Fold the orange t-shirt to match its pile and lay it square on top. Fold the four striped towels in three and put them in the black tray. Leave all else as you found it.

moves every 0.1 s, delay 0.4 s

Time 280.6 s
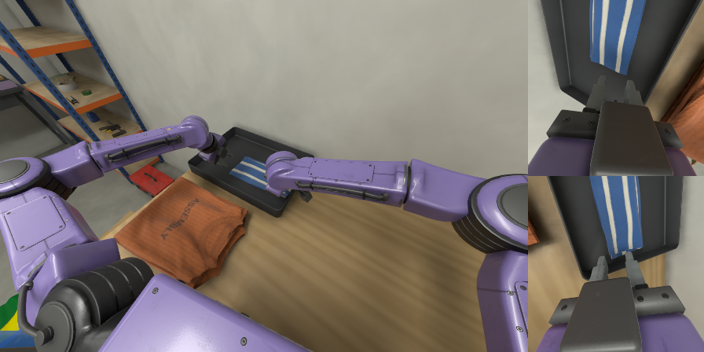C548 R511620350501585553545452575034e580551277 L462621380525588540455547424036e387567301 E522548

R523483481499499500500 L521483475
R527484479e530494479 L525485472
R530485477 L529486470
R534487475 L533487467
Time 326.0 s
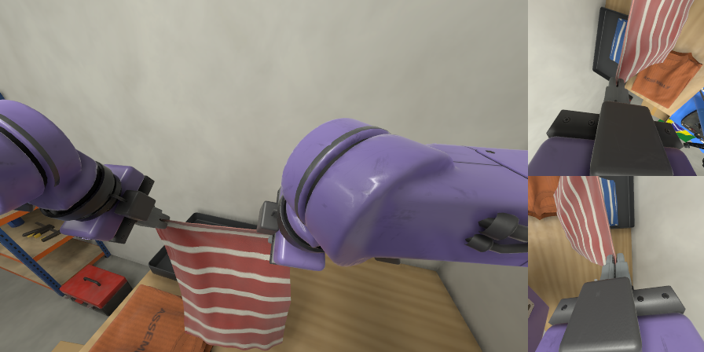C530 R505564305483582554514448584006e596526261 L450564312509585552486553416002e376550250 E500530

hold
hold
L501501502
hold
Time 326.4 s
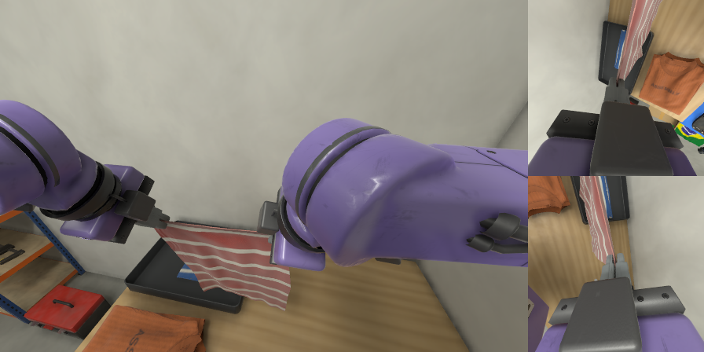C530 R505564305483582554514448584006e596526261 L450563312509585552486553416002e375550250 E500530

hold
hold
hold
hold
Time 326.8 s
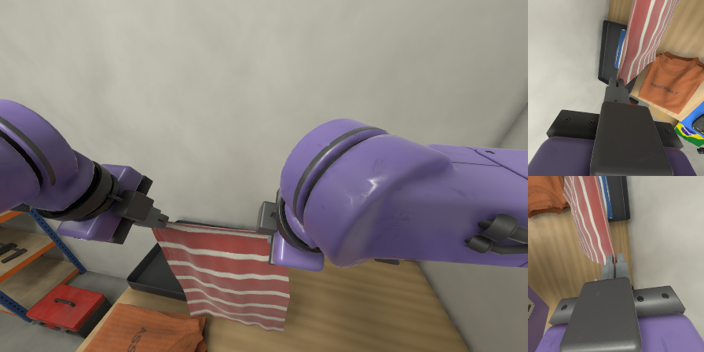C530 R504564305483582554514447584006e596526262 L450563312509585552486553416002e375551251 E500530

E504503
E523519
E551541
E574561
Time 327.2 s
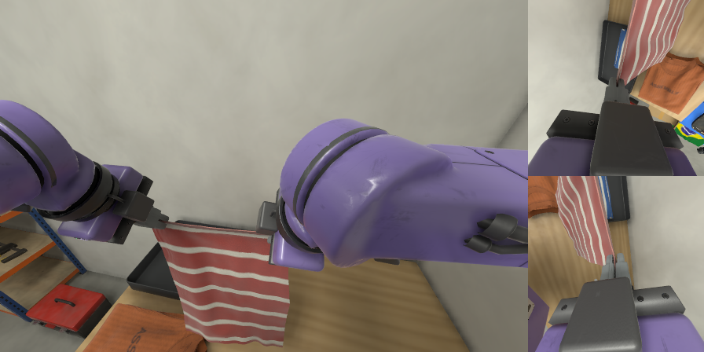C530 R504564305483582554514447584006e596526262 L450563312509585552486553416002e376551251 E500530

E579565
E562551
hold
hold
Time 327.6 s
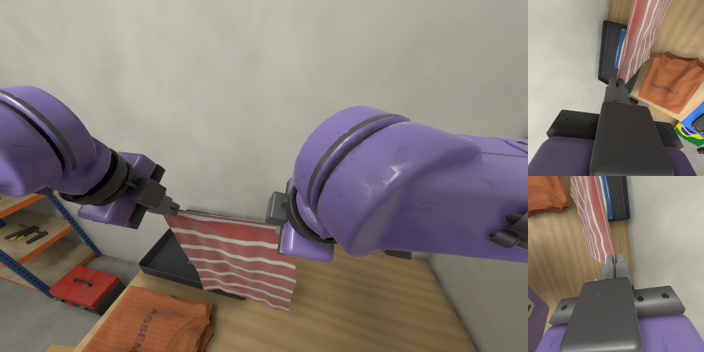C534 R510562304488582556520447583006e598525254 L457562316513585551479553418002e378549261 E505534

hold
hold
hold
hold
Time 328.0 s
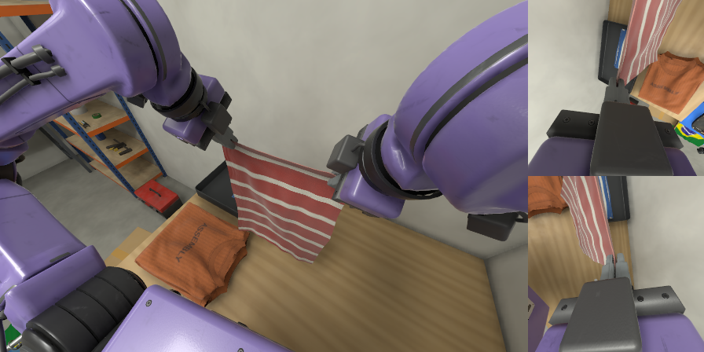C547 R531558300504582557543447573006e602520227 L483557327527585546457553427002e392544296 E521547

hold
hold
hold
hold
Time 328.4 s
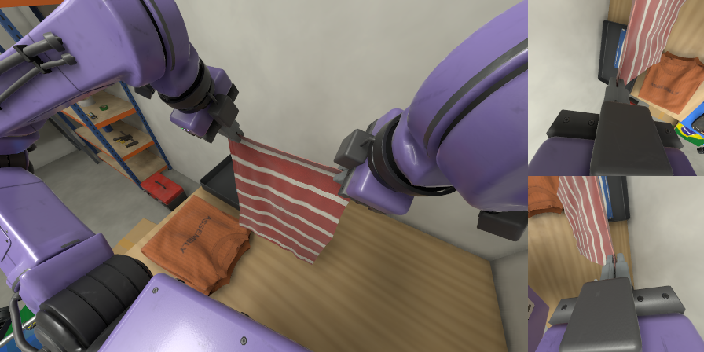C548 R532557300505582557544447573006e602520225 L485557327528585545456553428002e393544298 E522548

hold
hold
hold
hold
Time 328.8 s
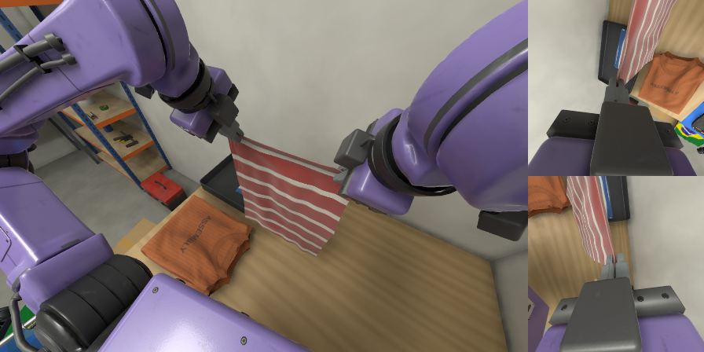C548 R532557300505582557544447573006e602520225 L485557327528585545456553428002e393544298 E522548

hold
hold
hold
hold
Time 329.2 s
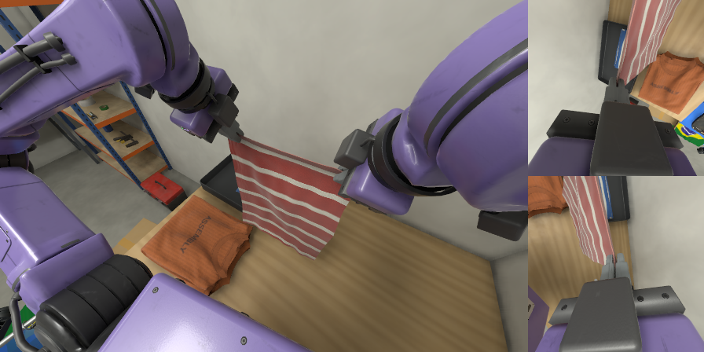C548 R532557300505582557544447573006e602520225 L485557327528585545456553428002e393544298 E522548

hold
hold
hold
hold
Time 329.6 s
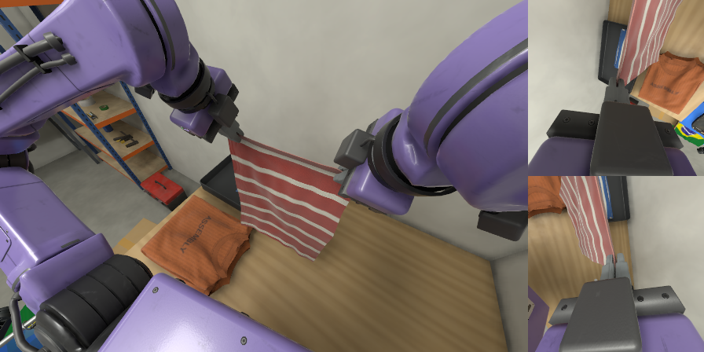C548 R532557300505582557544447573006e602520225 L485557327528585545456553428002e393544298 E522548

hold
hold
hold
hold
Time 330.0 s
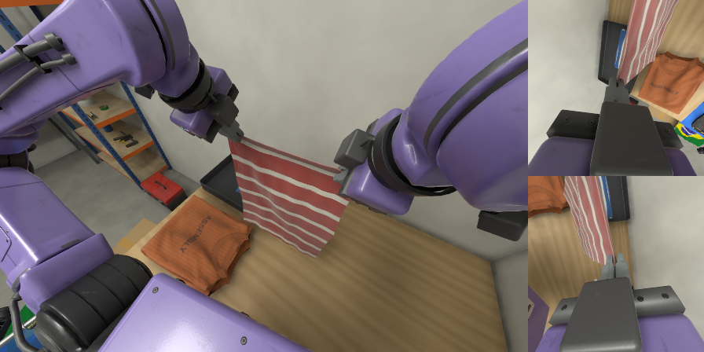C548 R532557300505582557544447573006e602520225 L485557327528585545456553428002e393544298 E522548

hold
hold
hold
hold
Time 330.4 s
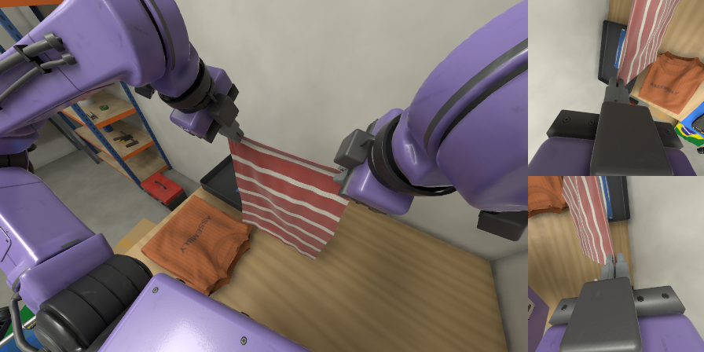C548 R532557300505582557544447573006e602520225 L485557327528585545456553428002e393544298 E522548

hold
hold
hold
hold
hold
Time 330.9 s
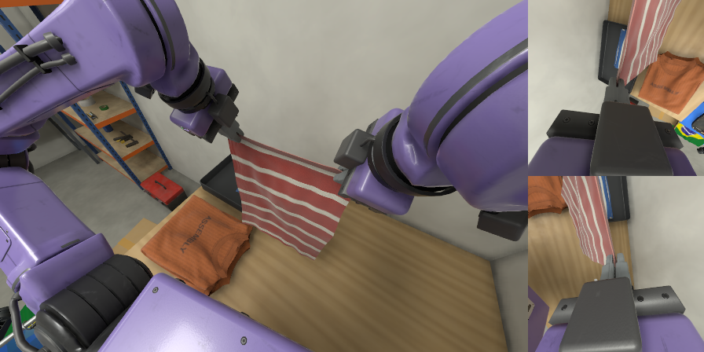C548 R532557300505582557544447573006e602520225 L485557327528585545456553428002e393544298 E522548

hold
hold
hold
hold
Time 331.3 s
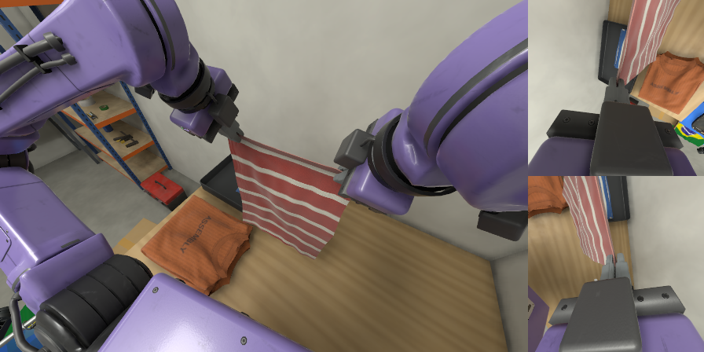C548 R532557300505582557544447573006e602520225 L485557327528585545456553428002e393544298 E522548

hold
R500500505501500500500 L500500505
R501500510502500499500 L501500510501500499500
R501501518502500498500 L501501518502500499500
R502502524503500498500 L502501525503500499500
R502502531504500497500 L502501531503500498500
R502502534506500497500e494501519 L502501535504500498500
R502501536506500497500e493502521 L502501537504500497500
R502501536506500497500e493503521 L502500537504500497500
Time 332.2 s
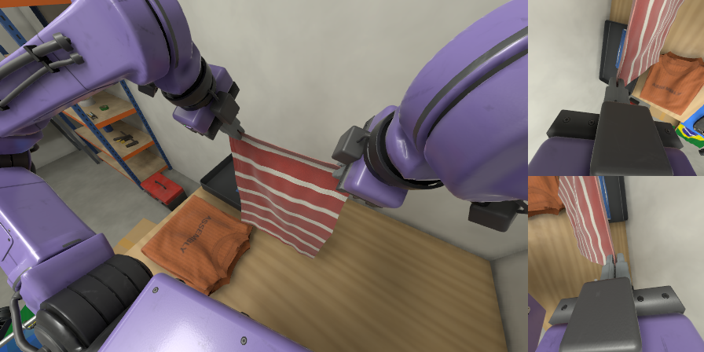C548 R533557303506581558543445572006e601520227 L485557330529584546456554428002e393545299 E522548

R503501537506500496500e491503520 L503500537504500497500
R503502537506500496500e491503519 L503500537505500498500
R503502537506500497500e491504519 L503501537505500498500
R502501536507500497500e491504519 L503501537505500498500
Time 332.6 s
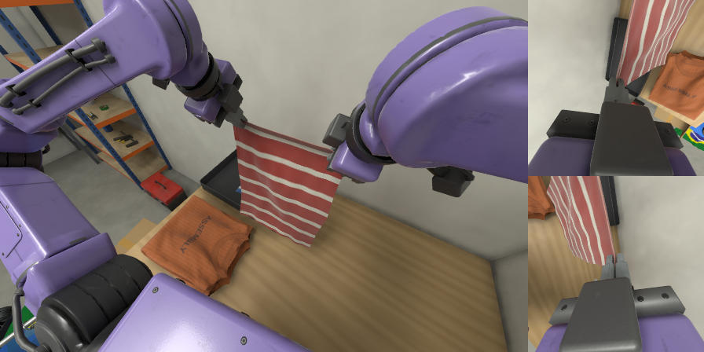C548 R533558315509577563541440568006e598520234 L486558343531581549458558431002e394547301 E522548

R502501536507500497500e491505520 L503500537504501497500
R502501536506500496500e490505520 L503500537504501497500
R503502537506500496500e490506520 L502500537504500497500
R502502537506500497500e489507519 L502500537505500497500
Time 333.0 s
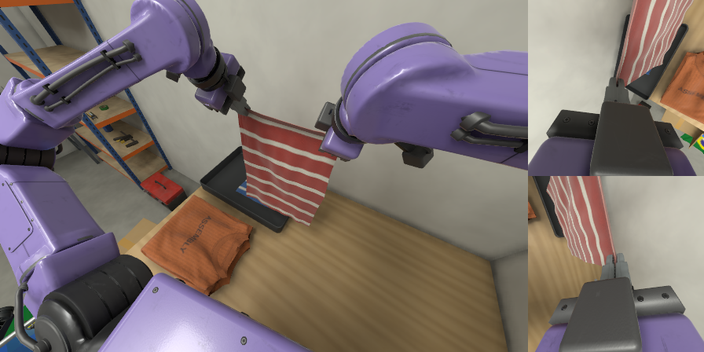C548 R534559331512572569538433563006e594521243 L487558358533578554459563434002e396549305 E522548

R503502536506500497500e489508519 L503500537505500497500
R503501536506500497500e489508519 L503500537505500497500
R503500536507500496500e488509519 L503500537504500498500
R502501537507500497500e487509519 L503500537504500498500
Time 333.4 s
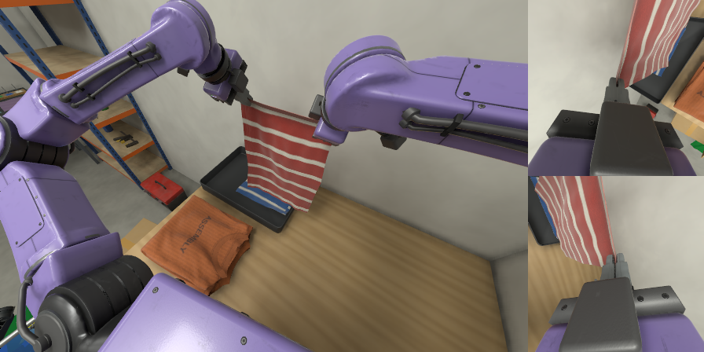C548 R535560344516566574535426558006e590524251 L488558372536574557461567437002e399550308 E522548

R502502537506500497500e487510519 L503500537504500497500
R502501537506500497500e486511519 L503500537505500497500
R502501536506500496500e486512519 L503500536505500497500
R503501536507500496500e485513518 L503500536505500497500
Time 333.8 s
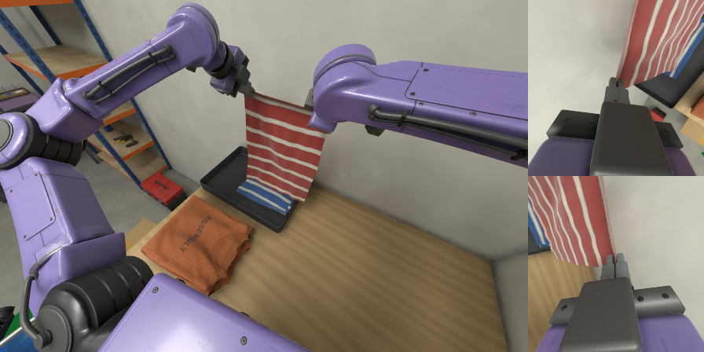C548 R536560356518560578532422553006e587526256 L489558385538570560463571440002e401550310 E522548

R503501536507500497500e485514518 L503499536504500497500
R503502536506500497500e484515518 L503500536504500497500
R503501533506500497500e484514517 L503500534504500498500
R502501529505500497500e485513514 L502500530504500498500
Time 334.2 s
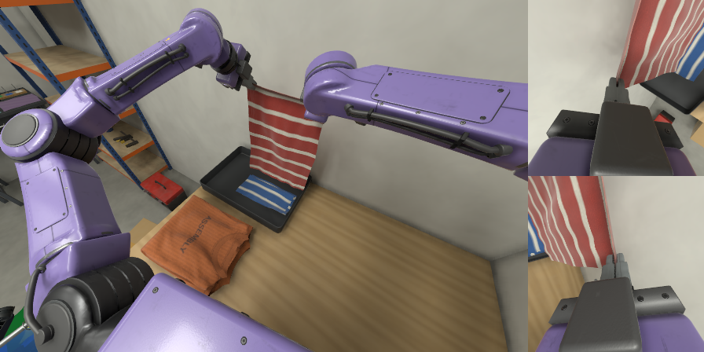C548 R536561370521554582529417547006e581530263 L490559399540566564465575444002e406551314 E522548

R501500522504500498500e488511511 L502499523503500498500
R501499515503500498500 L501499515
R501499508 L501498508502500499500
L501499502
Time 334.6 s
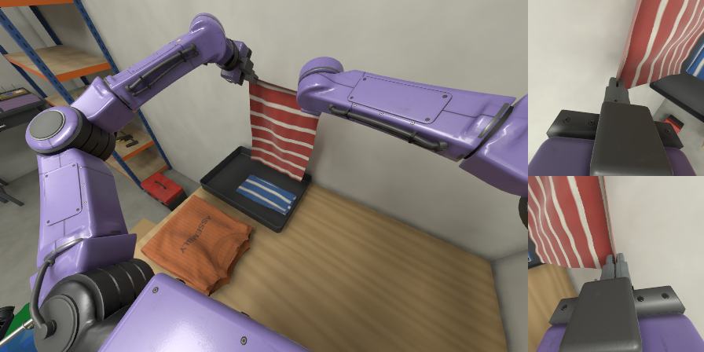C548 R537562384523547585525412541006e575535270 L490559412542562566467579448002e412552318 E522548

hold
hold
hold
hold
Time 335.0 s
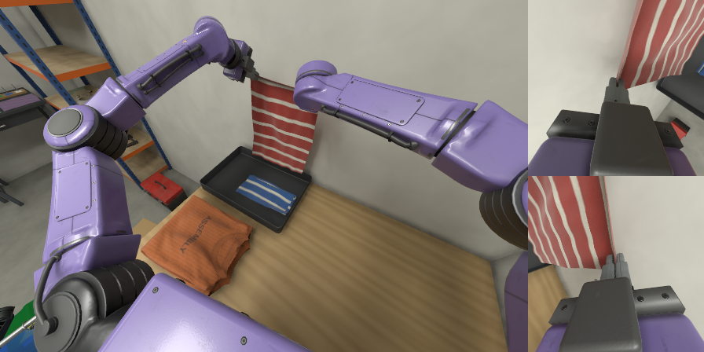C548 R538562391524543587523410538006e571539273 L491559419543559568468581450002e416553320 E522548

hold
R500502499 L500502500
R500508499e500509500 L500508500e500510501
R500517500e500518500 L500517500e500519501
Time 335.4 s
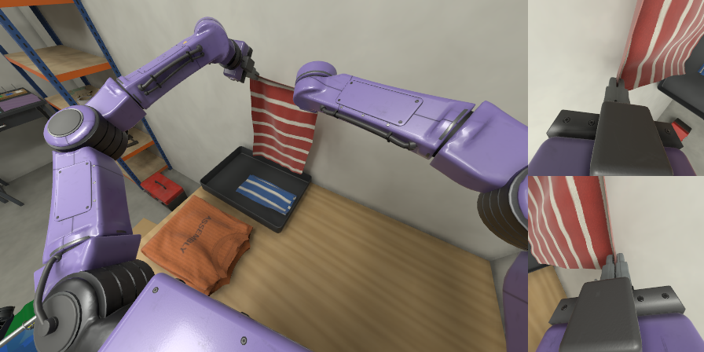C548 R538562391524543587523410537006e571539273 L491559419543559568469581450002e416553320 E522548

R500526500e500524500 L500526500e499525500
R500530501e500525500 L500529500e498526500
R500527500e500525500 L500527500e499525500
R500525499e500525500 L500524499e500525500
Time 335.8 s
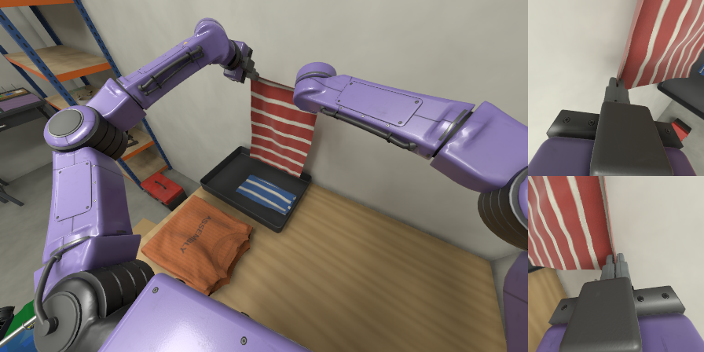C548 R538562391524542587523410537006e572539273 L491560419543559568469581450002e416553321 E522548

R500523499e500525500 L500523499e501524500
R501524499e500525500 L500524499e500525500
R501525500e500525500 L500525500e500525500
R500523500e500525500 L500523500e501525500
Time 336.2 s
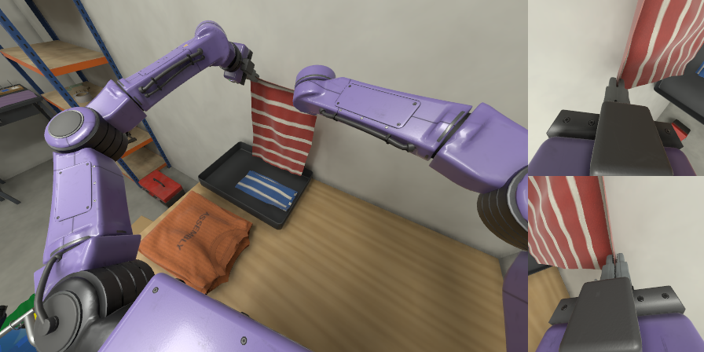C548 R538564391524543587523410537006e572539273 L491561419543559568469581450002e415554320 E522548

R500517500e499522500 L500517500e502521500
Re499513500 Le502512500
hold
hold
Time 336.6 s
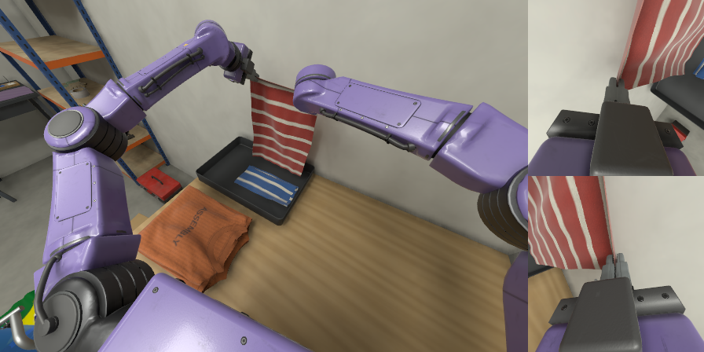C548 R538563391524542587523410537006e572539273 L491560419543559568469581450002e415553321 E522548

hold
hold
hold
hold
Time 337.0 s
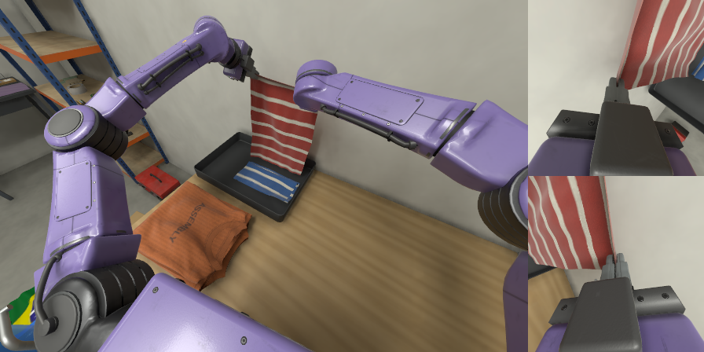C548 R538562391524543587523410537006e571539273 L491559419543559568469581450002e416553320 E522548

hold
hold
hold
hold
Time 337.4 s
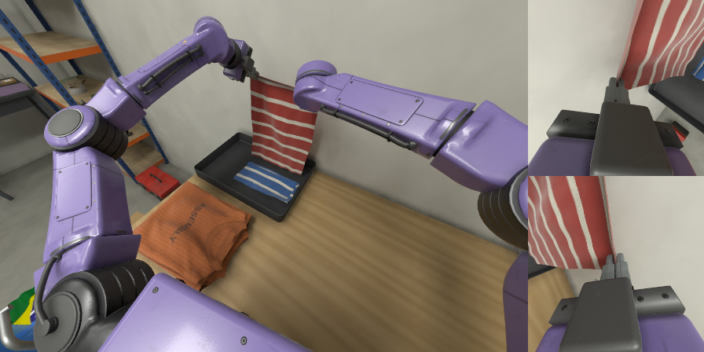C548 R538562391524543587523410537006e571539273 L491559419543559568469581450002e416553320 E522548

hold
hold
hold
hold
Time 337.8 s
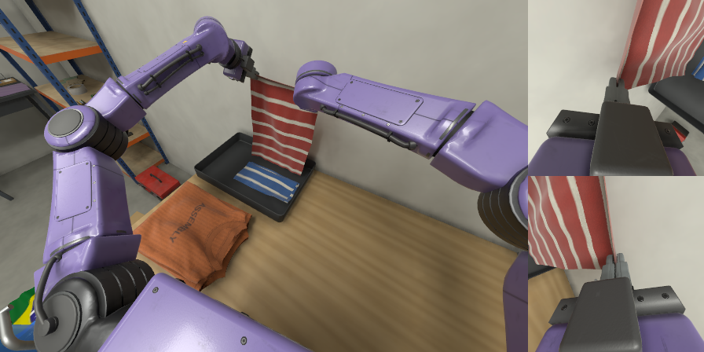C548 R538562391524543587523410537006e571539273 L491559419543559568469581450002e416553321 E522548

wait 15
R488503481 L489504482
R476508462500501501500e505482487 L477509464
R468517450498501502500e505481485 L469519451498500501500
R468526451496501503500e502487489 L468529450495500502500
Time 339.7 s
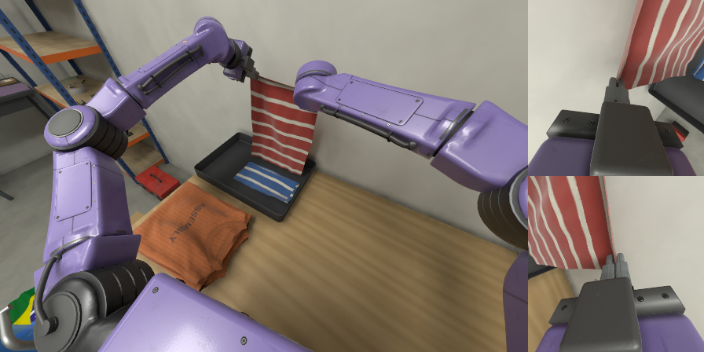C548 R538562391524543587523410537006e571539273 L491559419543559568469581450002e416553321 E522548

R473539458494500504500e500493494 L473541458494500504500
R478547466492500504500e498498499 L478549465493500504500
R481549469492500504500e497501502 L481551469494500504500
R481546470492500505500e496502503 L481547469494500504500
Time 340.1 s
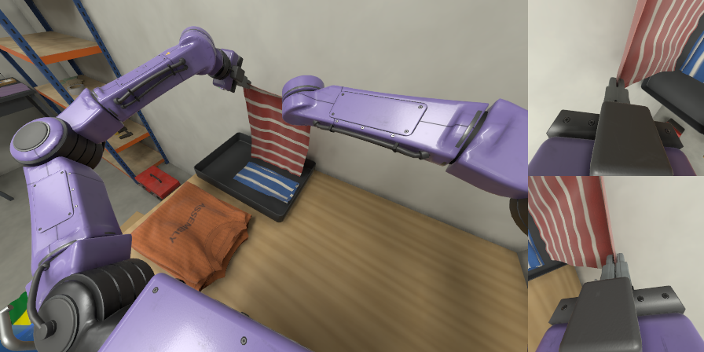C548 R529566378524544587525411538006e573534270 L483563407543559568468581450002e404555315 E522548

R481540470493500505500e496502503 L481541469494500504500
R482534472493500504500e495502503 L483535471494500503500
R485529476493500504500e496503503 L486529477494500503500
R488524481493500504500e498504503 L489523482494501504500
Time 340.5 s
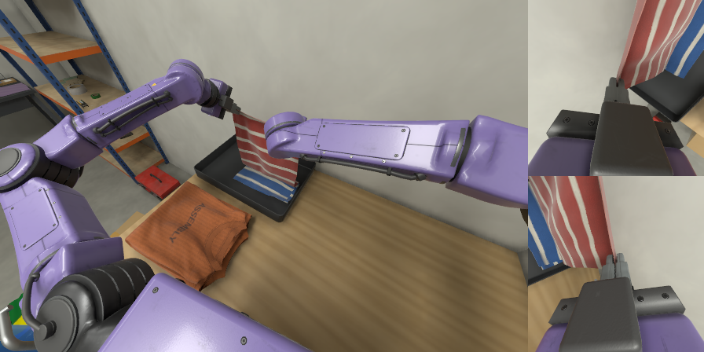C548 R521583364521552582529416546006e572532268 L474581393540566564465575444002e391563306 E522548

R492516487493500505500 L492515487494501504500
R494509491493500505500 L494510490495500504500
R497503495495500503500 L497504495496500502500
L499501498498500501500
